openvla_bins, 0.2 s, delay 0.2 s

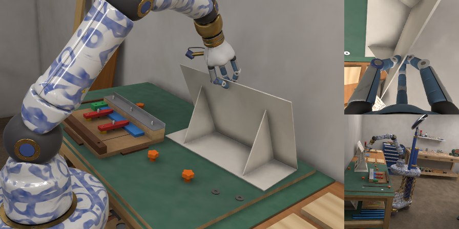R 171 -98 1078, 35 71 61, 74 -61 29, 0, tips 0 -9 146, 6 4 145, -5 5 146. Base. Camera 593, 8 -92 -39

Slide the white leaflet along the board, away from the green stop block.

139 135 113 128 128 128 35 128 128 128 128 128 128 128 128 128 128 128 128
